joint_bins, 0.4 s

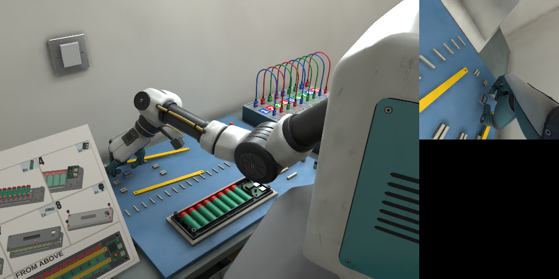R joints 37 7 64 36 -71 -82, 631 -224 27, 35 -14 -93, 36 93 0, 15, tips 17 26 107, 17 68 108, 6 44 74, -10 40 65, -21 40 59. Torso joints 430. Base. Camera 16 325 595, 45 -73 -51, -85 -52 -1

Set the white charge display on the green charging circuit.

106 135 187 120 97 174 40 128 128 128 128 128 128 128 128 128 128 128 128 128 128 128 128 128 128 128
